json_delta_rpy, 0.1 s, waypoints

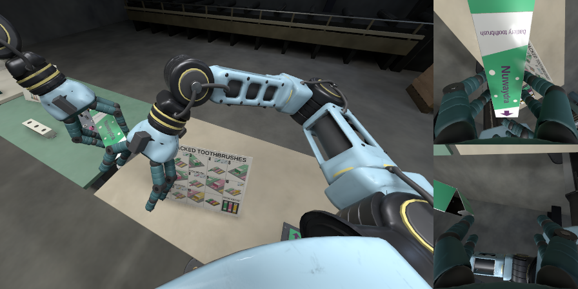R 304 84 1295, -21 65 -73, -76 -57 -30, 102, tips 19 -59 131, 19 59 131, -19 59 131, -19 -58 131. L 467 139 1296, -7 -29 -95, 27 -93 26, 46, tips 19 30 130, 19 -32 131, -19 -30 131, -19 32 131. Base. Head -20 50. Camera 127 -26 1566, 60 -22 -77, -34 -94 0

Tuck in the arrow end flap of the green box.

{"right": {"position": {"x": 1.5, "y": 3.7, "z": 3.5}, "rotation": {"roll": -1.3, "pitch": 2.6, "yaw": -3.0}, "grip": 0.90, "thumb": {"thumb_x": -0.2, "thumb_y": 0.2, "thumb_z": -0.2}, "index": {"index_x": 0.0, "index_y": -0.4, "index_z": -0.1}, "middle": {"middle_x": 0.0, "middle_y": -0.3, "middle_z": -0.2}, "ring": {"ring_x": 0.0, "ring_y": -0.2, "ring_z": -0.1}}, "left": {"position": {"x": -0.7, "y": 0.1, "z": 0.2}, "rotation": {"roll": 0.1, "pitch": 0.5, "yaw": 0.6}, "grip": 0.28, "thumb": {"thumb_x": -0.1, "thumb_y": -9.5, "thumb_z": -1.7}, "index": {"index_x": 0.0, "index_y": 13.1, "index_z": -2.1}, "middle": {"middle_x": 0.0, "middle_y": 14.8, "middle_z": -3.7}, "ring": {"ring_x": 0.0, "ring_y": -14.0, "ring_z": -3.0}}, "base": {"forward": 0.0, "left": 0.1, "turn_left": 0.0}, "head": {"pan": 0.1, "tilt": -0.1}}
